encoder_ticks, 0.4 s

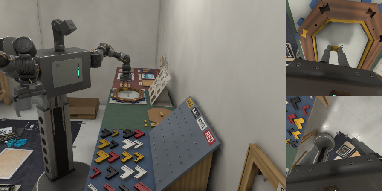R joints 146 46 -133 113 -78 34 147, 449 -374 1171, 0 0 -100, 0 -100 0, 110. L joints 86 136 -112 85 -66 5 -16, -81 740 871, 0 0 -100, 82 57 0, 23. Torso joints 760. Base. Camera 1445 -761 1643, -61 70 -37, 74 67 5
3710,2568,537,3335,1163,2433,3717,110,3028,3592,774,3011,1301,2106,1868,23,760,0,0,2048

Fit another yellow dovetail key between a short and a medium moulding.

3710,2568,537,3334,1164,2433,3716,110,3063,3555,724,2710,1287,2206,1951,20,760,0,0,2048
